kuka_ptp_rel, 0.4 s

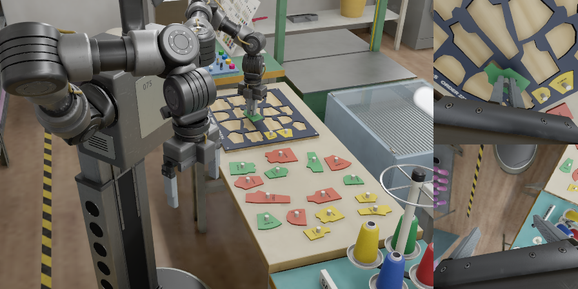R joints 148 37 -125 115 -76 41 167, 438 -295 435, 0 0 -100, 13 99 0, 110. L joints 87 127 -117 116 -62 -10 -18, 63 626 66, 0 -1 -100, 100 -6 0, 11. Torso joints 780. Base. Camera 911 -931 1033, -46 71 -54, 84 54 -1

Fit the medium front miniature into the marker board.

R: PTP_REL {A1 -0.15, A2 -0.02, A3 0.03, A4 0.08, A5 0.11, A6 -0.14, A7 0.15}
L: PTP_REL {A1 -1.77, A2 4.64, A3 -2.26, A4 -10.51, A5 4.83, A6 5.74, A7 -24.41}
L: GRIP(0.4)
SET_torso({t1 1.1})
